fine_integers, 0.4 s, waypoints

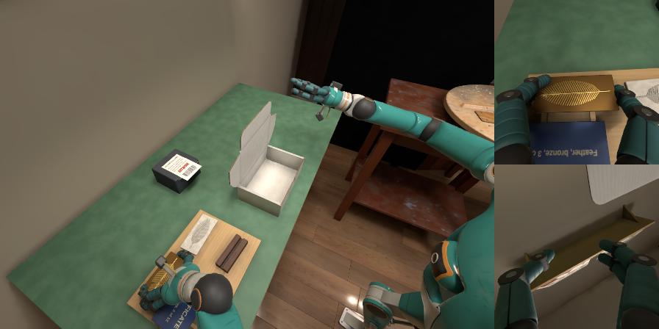R 673 -227 308, 86 43 26, -49 84 23, 67, tips 0 -43 146, 12 41 146, -12 41 146. L 691 377 31, 72 9 -69, 5 -100 -7, 104, tips 0 64 146, 12 -46 148, -12 -67 146. Base. Camera 421 409 641, 38 -57 -73, -81 -58 2
67285,-22704,30782,-1478,13190,6058,6689,0,-4283,14563,1152,4115,14636,-1151,4116,14636,69102,37682,3094,-28093,-346,-12065,10377,0,6431,14588,1151,-4636,14781,-1152,-6676,14559,0,0,0

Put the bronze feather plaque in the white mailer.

67092,-22190,31094,-2485,12897,5518,6709,0,-4282,14569,1151,4142,14635,-1151,4142,14635,68158,36172,6370,-28055,-314,-12038,8878,0,4908,14792,1152,-4487,14786,-1151,-4404,14868,-25,0,1
